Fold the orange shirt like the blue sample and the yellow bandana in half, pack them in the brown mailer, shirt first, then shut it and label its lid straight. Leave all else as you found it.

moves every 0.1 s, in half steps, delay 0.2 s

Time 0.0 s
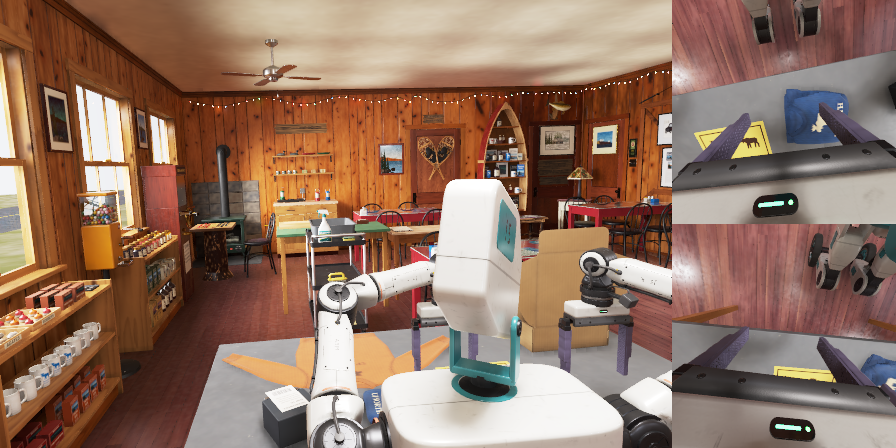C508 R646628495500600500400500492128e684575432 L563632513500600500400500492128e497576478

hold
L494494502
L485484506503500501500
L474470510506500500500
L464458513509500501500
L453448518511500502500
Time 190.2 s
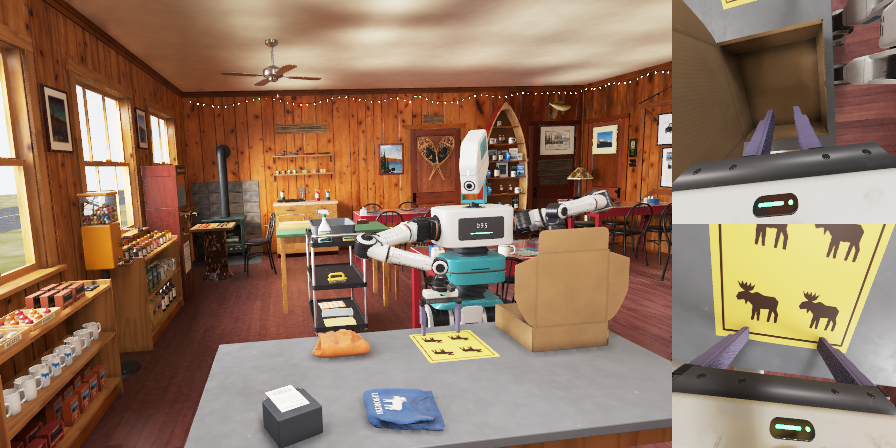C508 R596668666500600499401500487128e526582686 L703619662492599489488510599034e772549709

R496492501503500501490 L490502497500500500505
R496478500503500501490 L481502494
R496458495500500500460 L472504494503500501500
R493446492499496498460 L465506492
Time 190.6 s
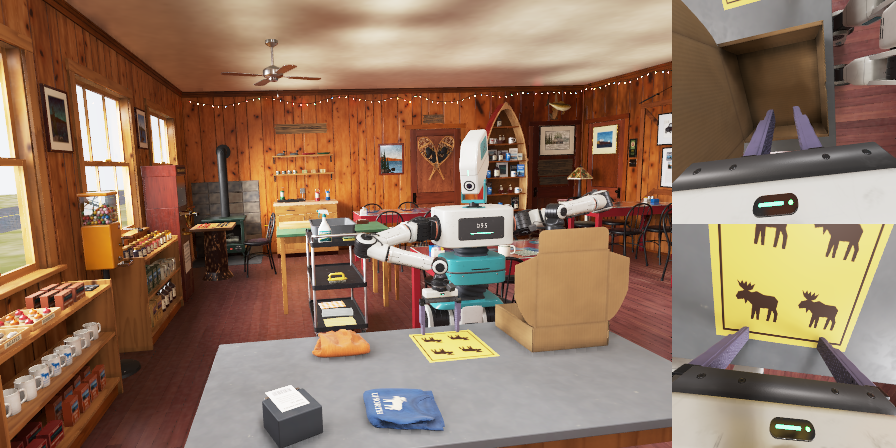C508 R595667667500600500401500487128e525582686 L701619662492599489488510599034e771549708

R484450485501484497460 L455506489503500501500
R477460479501474497460 L448506488503500503500
R474470476499470498460 L448508486
R476478477499468498465 L448508488501500502500
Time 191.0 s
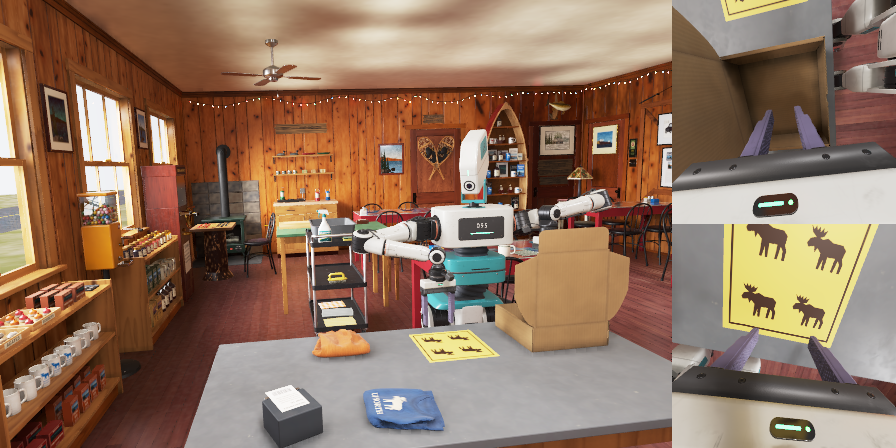C508 R593657664501600500402501479082e523578689 L693621660492599491488508599039e766547701

R476484477499466496500 L446506488501500504500e459490466
R474486476499466496500 L446506486
R474484478499466496500 L446506486503500501500
R474484478499466496500 L446508486503500503500
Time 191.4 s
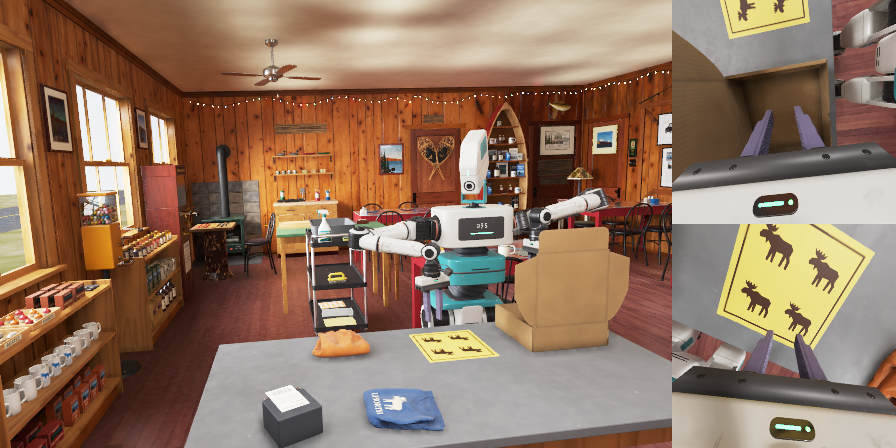C508 R587652659504600500411503455040e520576695 L681622657490599493488506599039e757546693

R474484476499468496500 L448508488
R476484477499466498500 L450508487501498504500
R476484477497466499500 L448508486503498503500
R474484478497468497500 L446508486
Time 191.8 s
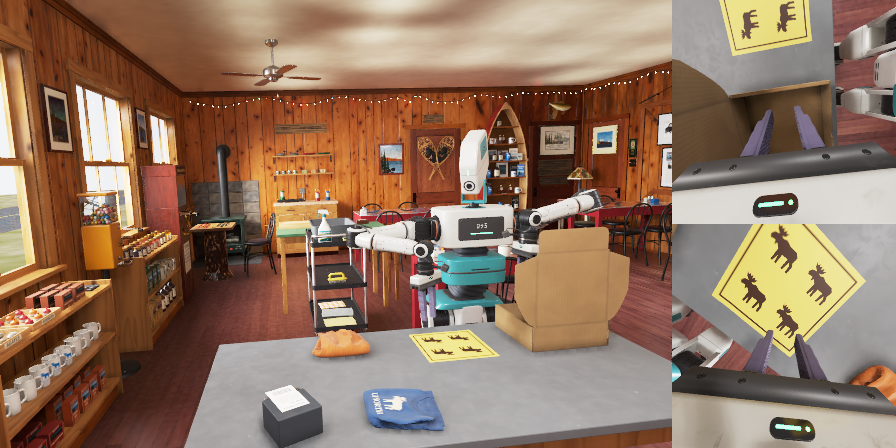C508 R582648654506600500425505434040e518575699 L669624654489599495488504599039e747546685

R473484478499466496500 L446508488501502502500
R474484478499466496500 L448510488501500504500
R478484476499466496500 L450514487e454508479
R480486476499466498500 L452518486501500502500e452506482
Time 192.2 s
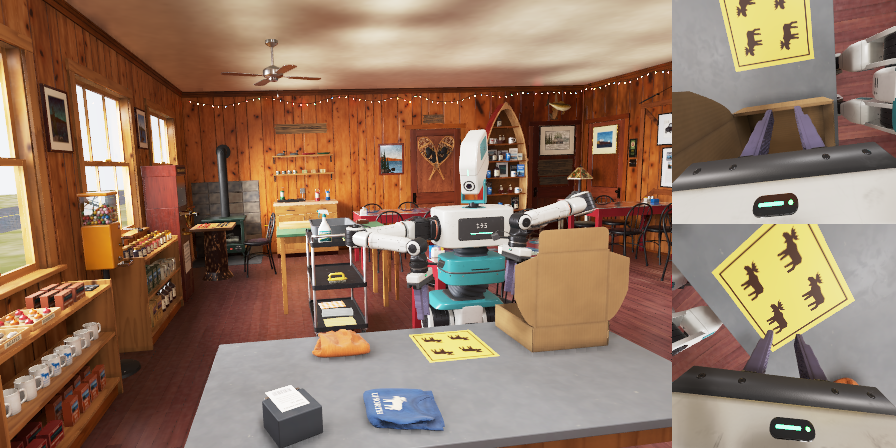C508 R576644649509600501445506417040e517575701 L657626651487599497488501599039e737547679

R483492479497466499500 L454522485
R488496479497468497500 L454526485
R490498480497468497500e502494493 L454528485
R494500479495466498500e503494490 L454528485500500500500
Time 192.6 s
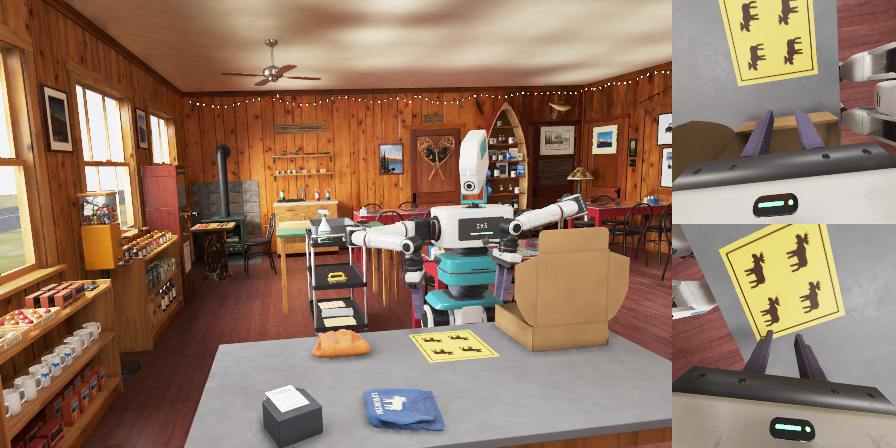C508 R572642644511599502468505405040e517574701 L646630648486599498487500599039e727549675

R496500478495466498500e504498488 L456528487
R495500481497468497500e505502490 L456528487
R495500482497470497500e505500492 L461526487
R494500485497474497500 L466522489
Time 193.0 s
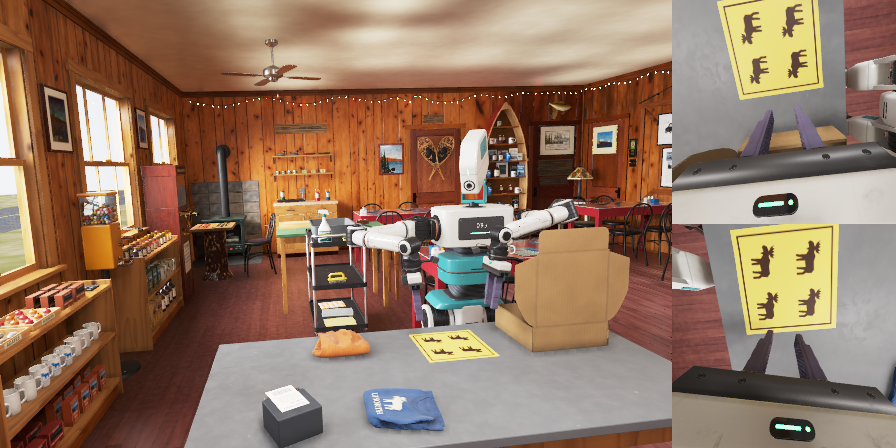C508 R570642639512599502493503400040e518574699 L636636645487599499487500599039e716553671

R496500489497482499500 L476516492
R499500492497488499500 L483510496
R500500494 L492506497
R499500498500498500500 L497502499
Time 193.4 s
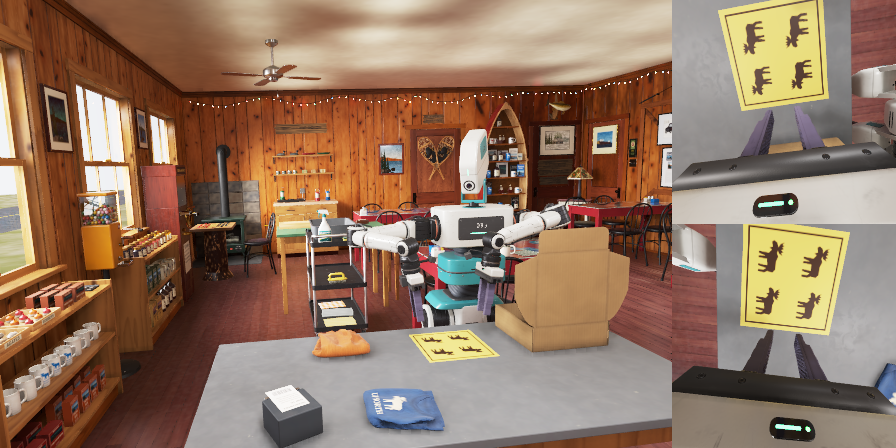C508 R569642636514599502511501401040e519574697 L630641643486599499487500599039e708557670

hold
hold
L500500500
hold
hold
